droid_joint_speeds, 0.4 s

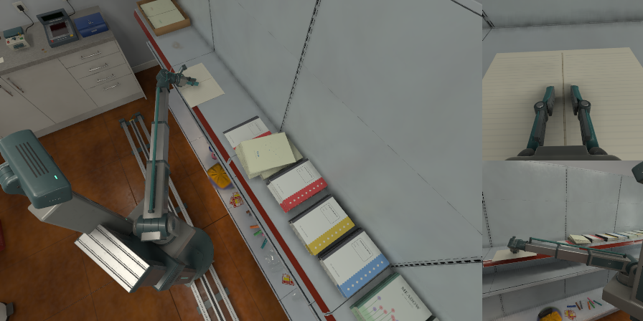R joints -38 98 211 211 -50 -74 -113, 910 449 21, 74 -36 -57, -44 -90 0, 28. Torso joints 679. Base. Camera 93 -460 1115, 39 25 -89, 55 -83 1

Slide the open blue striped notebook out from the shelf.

[-0.01, 0.04, 0.003, 0.003, -0.01, -0.03, -0.06, 0.71, 0.000, 0.000, 0.000, 0.000]
